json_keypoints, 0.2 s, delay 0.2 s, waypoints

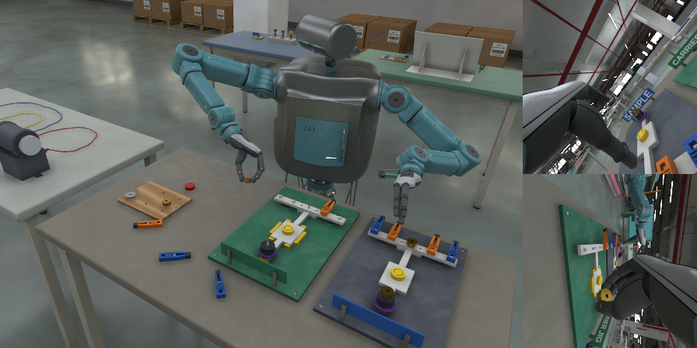R 500 -163 119, 67 14 -73, -11 99 8, 19, tips 15 28 124, 23 62 125, 6 63 125. L 571 291 131, 70 8 -71, -71 19 -68, 96, tips 15 12 123, 21 -106 124, 4 -106 125. Base. Camera 1479 175 748, -82 -25 -51, -30 95 2
{"right": {"points": [419.7, -179.6, 207.4, 501.9, -182.7, 117.8, 497.5, -143.7, 121.1], "thumb": [15.4, 28.1, 124.2], "index": [23.5, 62.3, 124.8], "middle": [6.0, 62.6, 125.1]}, "left": {"points": [486.4, 280.8, 216.2, 529.7, 301.3, 91.8, 611.8, 279.7, 170.9], "thumb": [15.2, 12.0, 123.1], "index": [21.2, -105.7, 124.2], "middle": [4.1, -106.2, 125.3]}, "base": [0.0, 0.0, 0.000]}

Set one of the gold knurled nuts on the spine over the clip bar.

{"right": {"points": [420.2, -166.1, 210.0, 499.6, -159.8, 119.3, 494.0, -134.9, 119.7], "thumb": [15.2, 43.1, 120.1], "index": [22.6, 57.1, 123.7], "middle": [5.7, 54.2, 121.6]}, "left": {"points": [486.4, 280.5, 215.6, 529.6, 300.9, 91.1, 611.7, 279.3, 170.2], "index": [21.2, -105.6, 124.3], "middle": [4.1, -106.1, 125.3]}, "base": [0.1, 0.2, 0.000]}
